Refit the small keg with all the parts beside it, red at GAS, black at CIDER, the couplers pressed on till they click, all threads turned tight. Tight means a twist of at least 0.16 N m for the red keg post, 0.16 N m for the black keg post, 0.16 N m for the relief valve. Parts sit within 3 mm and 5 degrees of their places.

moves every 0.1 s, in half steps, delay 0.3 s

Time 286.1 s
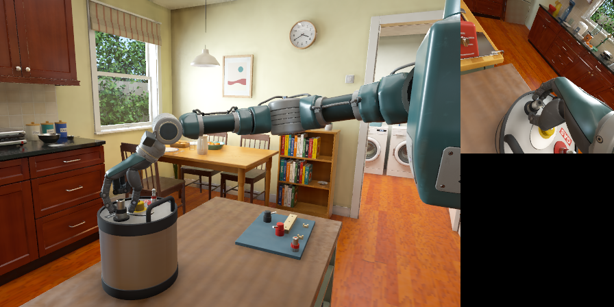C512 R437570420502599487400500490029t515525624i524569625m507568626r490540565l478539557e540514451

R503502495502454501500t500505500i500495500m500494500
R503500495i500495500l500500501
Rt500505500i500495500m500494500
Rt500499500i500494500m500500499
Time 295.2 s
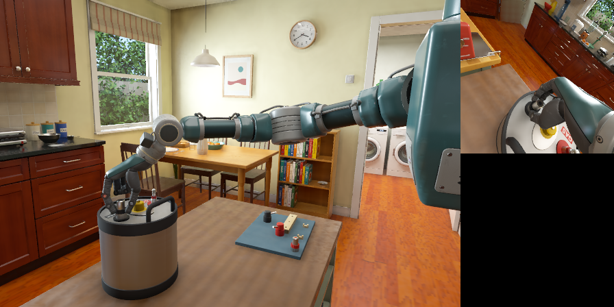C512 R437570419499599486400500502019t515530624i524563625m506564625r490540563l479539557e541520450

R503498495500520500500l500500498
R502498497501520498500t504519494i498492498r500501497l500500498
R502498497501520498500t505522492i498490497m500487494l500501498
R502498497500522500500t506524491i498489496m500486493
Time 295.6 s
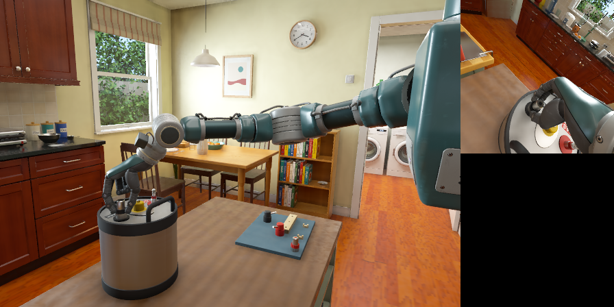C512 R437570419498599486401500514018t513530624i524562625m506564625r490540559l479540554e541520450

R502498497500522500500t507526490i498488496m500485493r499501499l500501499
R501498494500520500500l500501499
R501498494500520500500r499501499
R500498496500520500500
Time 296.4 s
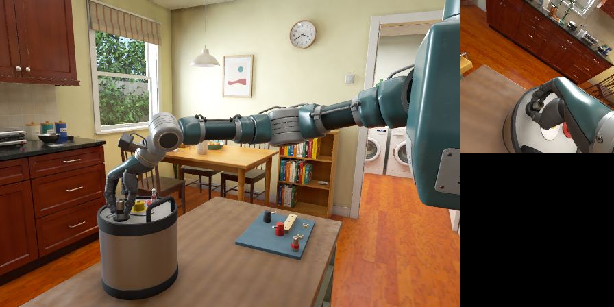C512 R437570419494599487410500543017t511531623i524561625m507564625r490542556l478542551e540520448

R502498497500508500500t512526490
R500498496500508500500
R500498496500508500500
R502498497500508500500
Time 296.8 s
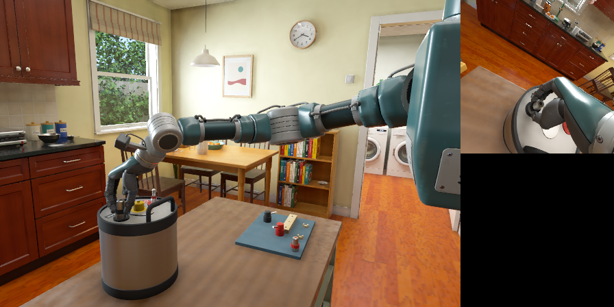C512 R437570419493599488412499548017t511531623i524561625m507565625r490543556l478542551e539520447

R504498498501508498500t505524490m498482492
R504498498501508498500
R503498499500508500500
R504500500500508500500t499520493i498492497
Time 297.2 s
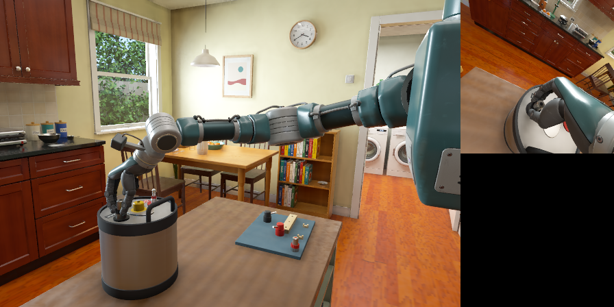C512 R437570419492599488415500553016t518532624i524560625m507565626r490543556l478542551e538520446

R507498500500514500500t496518493m501482491
R507500500501520498500t494517493i499492497m501484494
R508500503501522498500
R508500503499522497500
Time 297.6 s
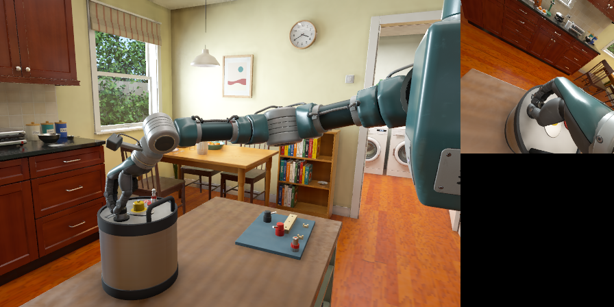C512 R436570418491599489418499557002t526542620i523556623m505563625r490543556l478542551e538520445

R510500504499522497500t493508497i499493497m499483492
R510502504501522498500
R510502504500522500500m499482492
R510502504500522500500i498492497
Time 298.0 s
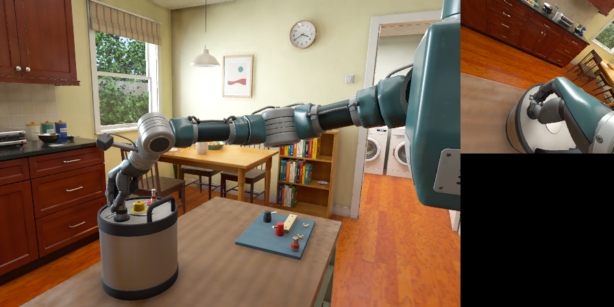C512 R436570418490599490428500569000t525549618i523554623m506562626r490543556l478542551e536520443

R510504504499522497500
R510504504499522497500t494509497
R511504502499522497500i499490496m498482491e486494482
R511504502499522497500
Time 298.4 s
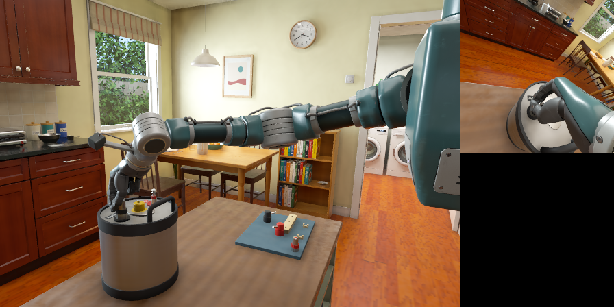C512 R435570418488599492439499580000t525549618i523556624m507562626r490543556l478542551e534521440

R511504502499522497500i499489496m498481491
R511504502501522498500
R511504502499522497500m497481491
R511502502499522497500t494512495i498488495m497485493
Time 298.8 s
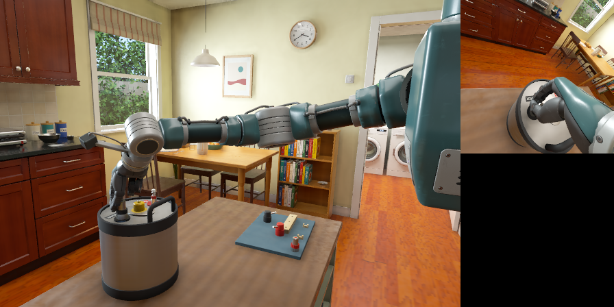C512 R435569418487599493452499588000t525549619i523556624m508562626r490543556l478542551e531520436

R510500504499522497500
R509500501500522500500
R509502501500522500500t494511495i497487495m499490495
R508502498500522500500i497486495
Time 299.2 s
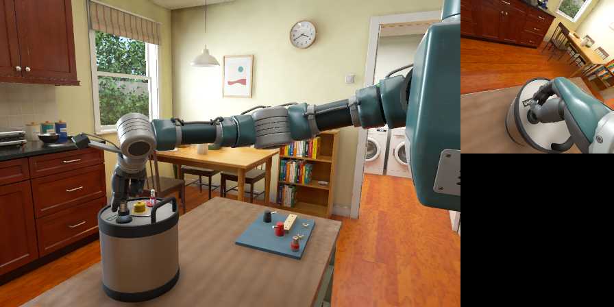C512 R436570419487599496467500594000t525550619i524557625m506553623r490543556l478542551e529520432

R508502498499522497500t494511495e486490470
R508502495499520497500m499490495e484476473
R508502495500520500500t495512494i497485494e483474475
R508500495500520500500e486482473
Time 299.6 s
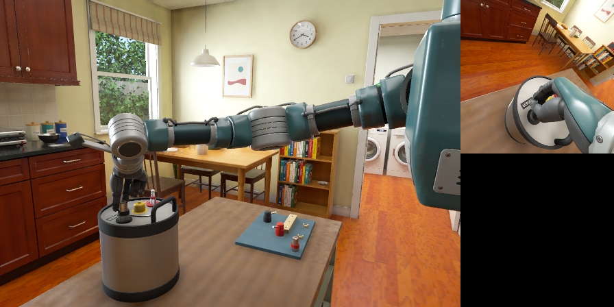C512 R436570419486599498483499599000t524550619i524557625m506552623r490543556l478542551e526520427

R508500495498512499500i496485494e489490479
Re495496490
hold
hold
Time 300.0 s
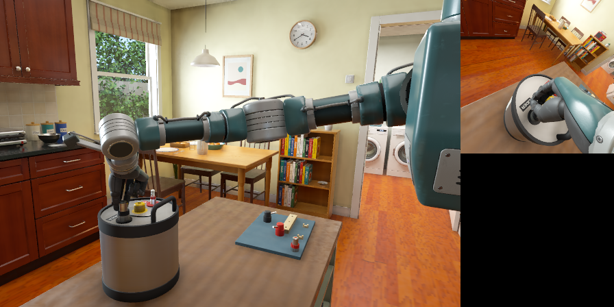C512 R436570420486599500497499600000t523550619i525557626m507552624r490543556l478542551e523515422

R504498498500500500500i498484494
hold
Rt496512494m499491495
hold
Rt496513494
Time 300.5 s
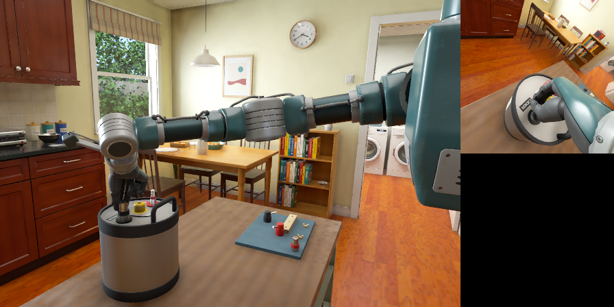C512 R436570420486599500498499600000t523550619i523557626m507551623r490543556l478542551e523514421

Rt495508497i497488495m498495497r500499501l500500501
Rt494493502i498499498m498504500r500499502l500500503
Rt492478504i500509500m500515502r500496506l501498504
Rt492474504i501512500m501518502r500498505l501497506
